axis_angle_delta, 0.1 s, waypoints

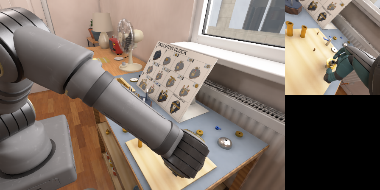R 458 -252 33, -4 15 -99, 97 26 0, 23, tips 13 15 90, 13 64 91, 5 37 63. Base. Camera 220 -437 428, 42 76 -50, 88 -48 1

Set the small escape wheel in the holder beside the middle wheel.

position: 0.0 0.0 0.0; rotation: -0.15 -0.04 0.99 0.9; gripper: 1.7; thumb: 0.0 0.2 0.0; index: 0.1 -0.8 0.0; middle: 0.0 0.0 0.0
base: 0.1 0.0 0.1
